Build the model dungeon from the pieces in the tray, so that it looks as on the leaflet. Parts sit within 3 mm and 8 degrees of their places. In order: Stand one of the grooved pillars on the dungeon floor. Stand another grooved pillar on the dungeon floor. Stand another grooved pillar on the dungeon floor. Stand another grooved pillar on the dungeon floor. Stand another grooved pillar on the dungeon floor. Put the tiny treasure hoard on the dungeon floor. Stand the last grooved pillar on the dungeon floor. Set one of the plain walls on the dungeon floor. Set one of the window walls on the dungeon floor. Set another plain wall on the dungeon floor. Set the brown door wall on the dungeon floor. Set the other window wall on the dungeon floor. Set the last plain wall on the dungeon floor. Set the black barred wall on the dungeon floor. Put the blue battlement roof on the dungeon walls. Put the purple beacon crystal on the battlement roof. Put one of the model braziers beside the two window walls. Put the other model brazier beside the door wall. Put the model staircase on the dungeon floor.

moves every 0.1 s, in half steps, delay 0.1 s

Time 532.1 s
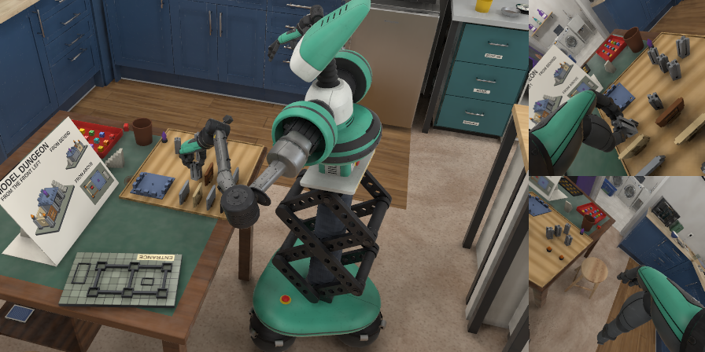C538 R535729732500600499402500522096t515488623i521606624m504606625r487607622l472604602e610746738 L454773613500600501589500455019t516470624i523436625m507436625r490457556l478458551e498735521

L445502401500486500500
L445502401500488500500
L444502398500488500500
L444502398500488500500e532422499
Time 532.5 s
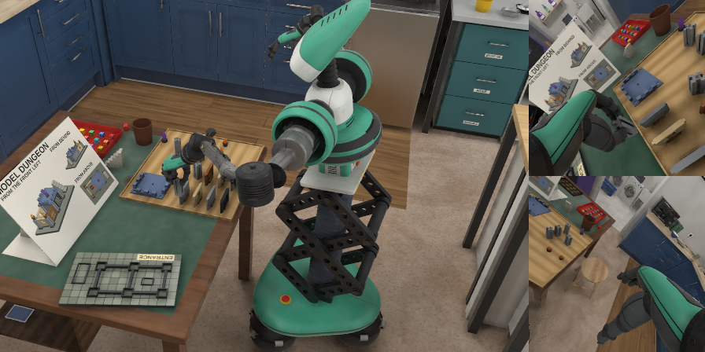C538 R535729732500600500402500522096t515488623i521606624m504606625r487607622l472604602e610746738 L443775592501600501593500463019t516470624i523436625m507436625r490457556l478458551e507706511

L444502398499488502500
L444504398499488502500
L444504398500488500500
L446504399500488500500
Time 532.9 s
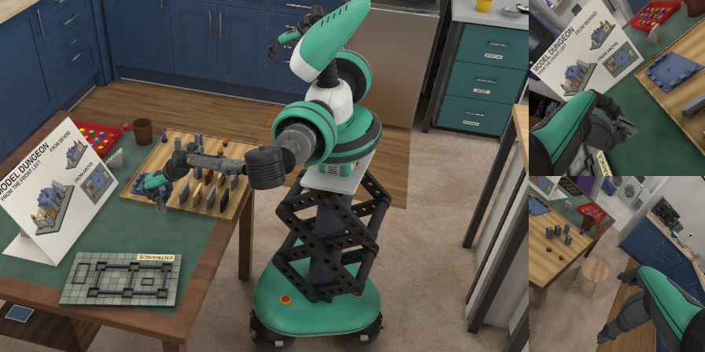C538 R535729732500600500402500522096t515488623i521606624m504606625r487607622l472604602e610746738 L431776571500600501596500472019t516470624i523436625m507436625r490457556l478458551e513693511

L446504399498488499500
L445504401498488499500
L445506401500488500500
L445504401500488500500
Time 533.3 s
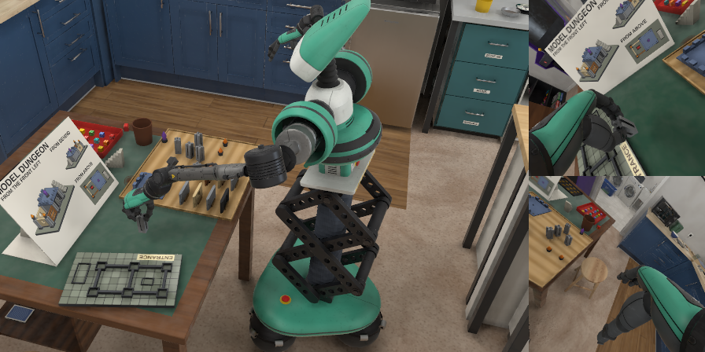C538 R535729732500600500402500522096t515488623i521606624m504606625r487607622l472604602e610746738 L419777549501600501598499480019t516470624i523436625m507436625r490457556l478458551e513692512

L445504401499488502500
L445504401499488502500
L446504399500488500500
L445504401500486500500
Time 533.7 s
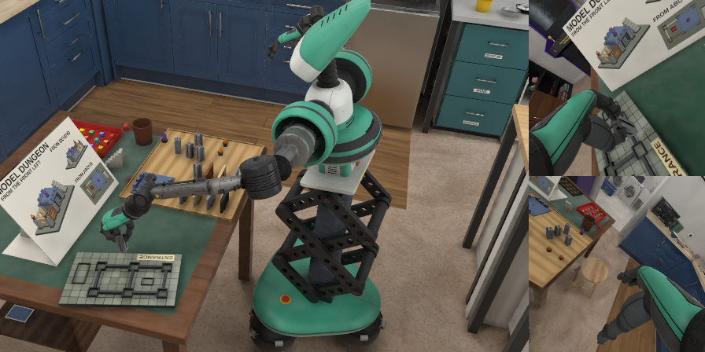C538 R535729732500600500402500522096t515488623i521606624m504606625r487607622l472604602e610746738 L407778528501600501599499489019t516470624i523436625m507436625r490457556l478458551e511700511

L445504401499486502500
L449506402497488501500
L451508407497490501500
L465522434500492500500
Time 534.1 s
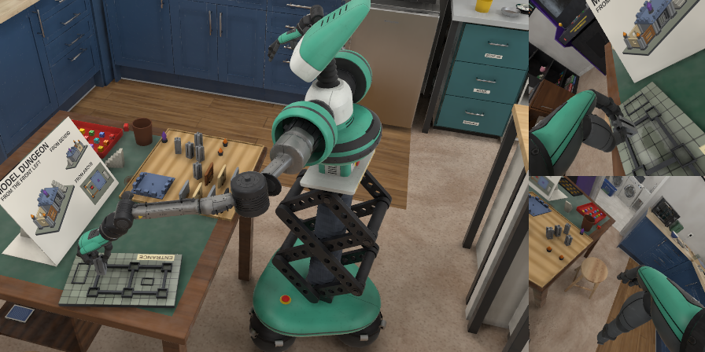C538 R535729732500600500402500522096t515488623i521606624m504606625r487607622l472604602e610746738 L396779507501600501600499498019t516470624i523436625m507436625r490457556l478458551e504716513

L481534465
L490526486497498501500
hold
hold
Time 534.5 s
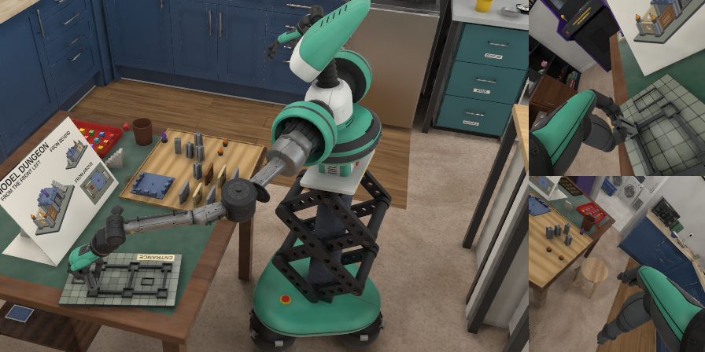C538 R534729732500600500402500522096t515488623i521606624m504606625r487607622l472604602e610746738 L392784500500600501600500501019t516470624i523436625m507436625r490457556l478458551e497728519

Lt500486496m499507497
hold
L498504499499500502500
L498512499498502506500
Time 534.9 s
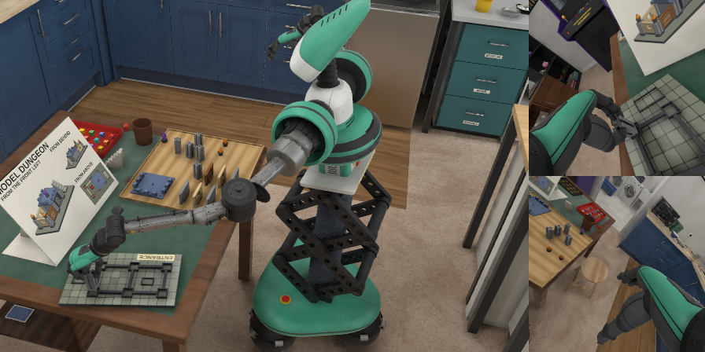C538 R535729732500600500402500522096t515488623i521606624m504606625r487607622l472604602e610746738 L392784500500600501600500501019t515470624i523436625m506436625r490457556l478458551e497728519

L500516500
L500514500497502503500
L500512500
L500512500
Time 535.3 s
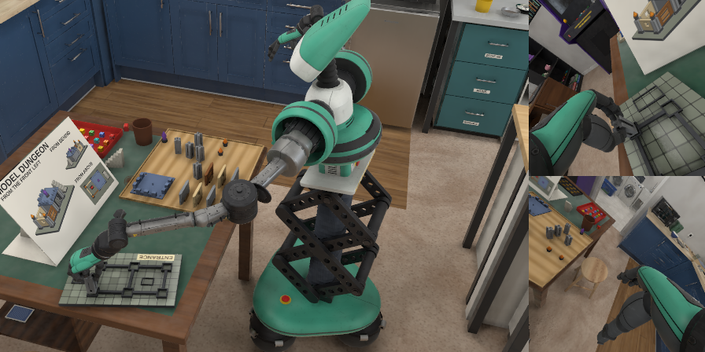C538 R535729732500600500402500522096t515488623i521606624m504606625r487607622l472604602e610746738 L392787500497600499600503499019t515470624i523436625m506436625r490457556l478458551e498728519

L500512500
L500512500
L500508500
hold
